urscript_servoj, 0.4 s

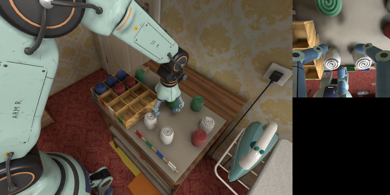R joints -1 21 107 0 43 112, 452 8 139, 0 1 -100, -37 -93 -1, 61, tips 0 -38 146, 33 20 147, -33 19 146. Torso joints 262. Base. Camera 169 -284 684, 35 54 -77, 83 -56 -1
servoj([-0.0132, 0.3587, 1.8759, 0.0075, 0.7535, 1.9625])
rq_move(145)
set_thumb([0.000, -0.038, 0.146])
set_index([0.033, 0.020, 0.147])
set_middle([-0.033, 0.019, 0.146])
set_torso([0.262])
set_base([0.000, 0.000, 0.0000])

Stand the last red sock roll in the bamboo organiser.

servoj([0.1699, 0.4443, 1.7257, 0.0358, 0.8187, 1.7630])
rq_move(146)
set_thumb([0.000, -0.039, 0.146])
set_index([0.033, 0.019, 0.147])
set_middle([-0.032, 0.019, 0.146])
set_base([0.000, 0.000, 0.0001])
